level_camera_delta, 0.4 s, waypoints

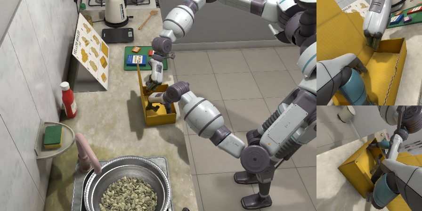R -41 1164 1282, -50 86 -5, 17 4 -99, 0, tips 18 45 151, 25 69 151, 9 56 79. L 16 1194 1137, 0 100 1, 87 0 -50, 80, tips 21 11 152, 22 -125 154, 9 -54 93. Base. Camera 2112, 1 71 70, 100 -1 0

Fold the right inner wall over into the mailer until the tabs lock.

R500507501480500496500t506523492i504481493m500500499 L500513499500501500485t499494501i501502500m499500501
